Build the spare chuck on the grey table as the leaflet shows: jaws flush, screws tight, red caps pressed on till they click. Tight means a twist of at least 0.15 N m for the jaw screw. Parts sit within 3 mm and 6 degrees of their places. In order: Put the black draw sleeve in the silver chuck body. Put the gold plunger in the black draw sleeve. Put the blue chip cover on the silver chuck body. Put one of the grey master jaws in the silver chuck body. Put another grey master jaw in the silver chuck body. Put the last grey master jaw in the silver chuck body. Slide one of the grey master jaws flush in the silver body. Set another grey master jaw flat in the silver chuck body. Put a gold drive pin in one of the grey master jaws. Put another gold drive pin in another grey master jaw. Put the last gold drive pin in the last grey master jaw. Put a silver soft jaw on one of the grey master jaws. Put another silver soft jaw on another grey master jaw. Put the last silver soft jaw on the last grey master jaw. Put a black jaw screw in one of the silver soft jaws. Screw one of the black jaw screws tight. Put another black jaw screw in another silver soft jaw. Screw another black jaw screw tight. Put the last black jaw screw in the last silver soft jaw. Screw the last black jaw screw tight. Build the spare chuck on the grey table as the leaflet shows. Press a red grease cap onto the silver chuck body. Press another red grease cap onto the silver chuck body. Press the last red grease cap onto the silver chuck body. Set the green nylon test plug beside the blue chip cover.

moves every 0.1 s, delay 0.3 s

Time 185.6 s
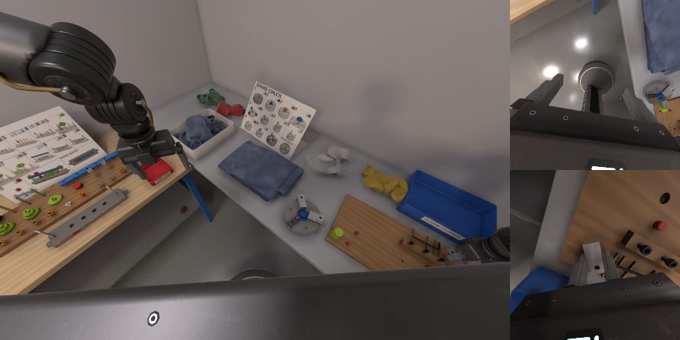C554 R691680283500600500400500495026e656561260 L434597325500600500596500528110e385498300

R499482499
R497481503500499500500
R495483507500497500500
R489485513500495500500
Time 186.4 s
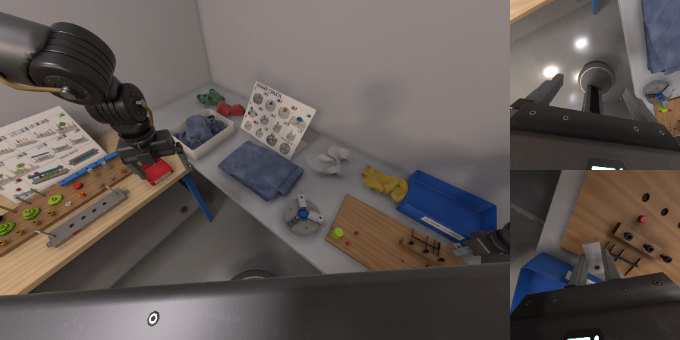C554 R687668288500600500401500488026e657553254 L434597325500600500596500528110e385498300

R465491535500484500500
R462492535499483501500
R462493532499483501500
R461494530500482500500
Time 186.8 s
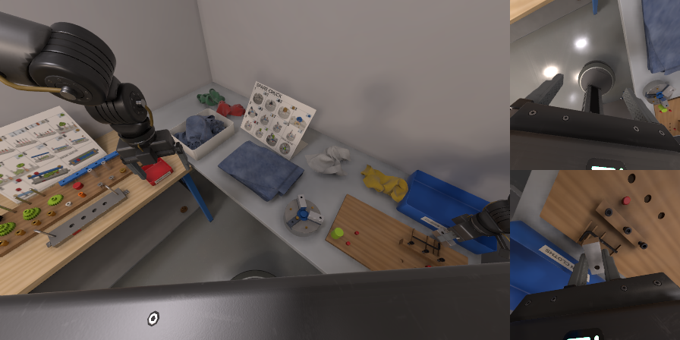C554 R676664300500600500404501470026e657553256 L434597325500600500596500528110e385498300

R461494528500482500500
R460494527500483500500e495500522
R461495525500483500500
R461495523500483500500
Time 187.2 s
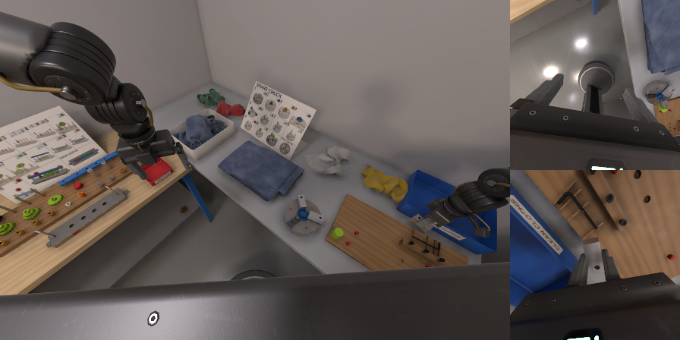C554 R658661314500600500417500445026e655555265 L434597325500600500596500528110e385498300

R460496519500483501500
R459495518500483501500
R459495515500483500500
R458496513500483500500
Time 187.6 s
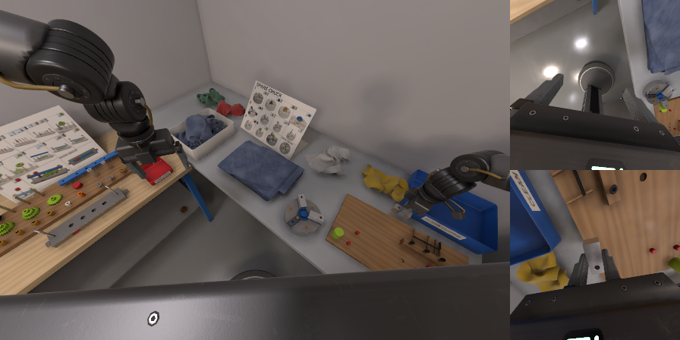C554 R642658324500600500433500426026e653554274 L434596325500600500596500528110e385497300

R458497512500483500500
R457496510500483500500
R456496509500483500500
R456496506500483500500
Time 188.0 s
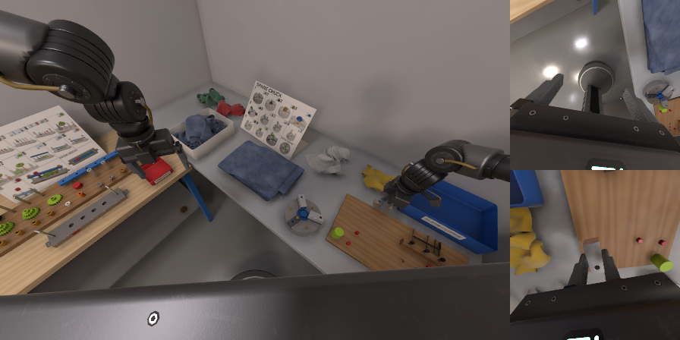C554 R627657329500600500450500413026e650555281 L434596325500600500596500528110e385497300

R456497504500483501500e484499526
R456497501500483501500e482501526
R456497500500483500500e481502526
R455498497499483500500
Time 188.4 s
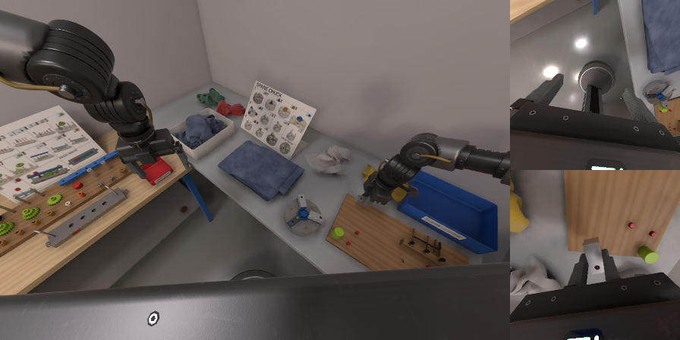C554 R609656332500600500473500404026e644557291 L434596325500600500596500528110e385497300

R454497497500483500500
R453498494500483500500
R453498492500483500500
R453499489500483500500
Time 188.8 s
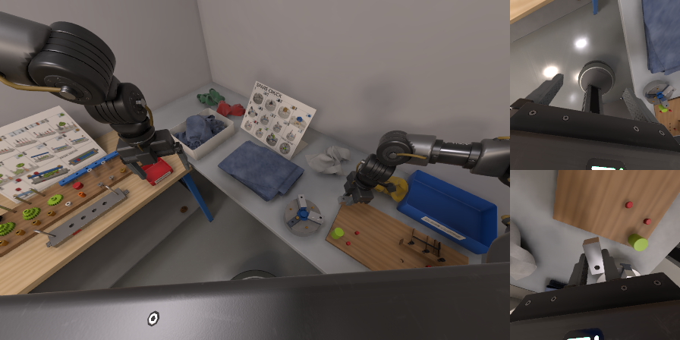C554 R591655332500600500497500400026e637558302 L434597325500600500596500528110e385498300

R452499488500482501500e466503528
R452500486499483501500e463502528
R452500485500483500500e455497531
R454501483500484500500e454499528
